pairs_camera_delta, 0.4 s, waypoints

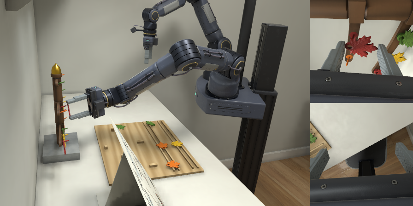R -35 -234 1462, -6 93 36, 12 -35 93, 110. L -304 24 1003, -79 28 -55, 5 92 39, 53. Base. Camera 591, 6 -93 -36

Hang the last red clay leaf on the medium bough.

R: position x=+0 y=+0 z=+0 rotation rx=+0.0 ry=+0.0 rz=+0.0 | L: position x=-18 y=+6 z=-4 rotation rx=+0.0 ry=-0.2 rz=+0.1 grip=-6 | base forward=+1 left=+0 turn_left=+0.0
